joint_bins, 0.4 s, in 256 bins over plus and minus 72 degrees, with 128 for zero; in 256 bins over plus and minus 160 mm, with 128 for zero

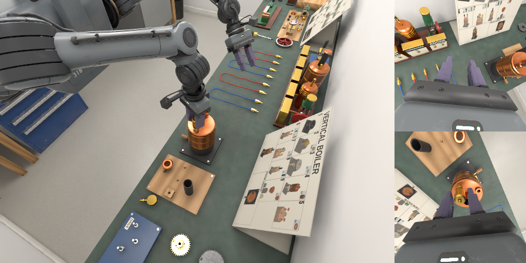R joints 121 5 -118 90 -65 30 110, 492 -7 227, 0 0 -100, -90 43 0, 35. L joints 122 73 -122 115 -41 -2 -78, 565 306 257, 61 -35 -71, -50 -87 0, 38. Torso joints 524. Base. Camera 701 -378 779, -27 50 -82, 89 45 -2

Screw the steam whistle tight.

137 124 116 131 144 135 58 95 128 128 128 128 128 128 128 102 128 128 128 128
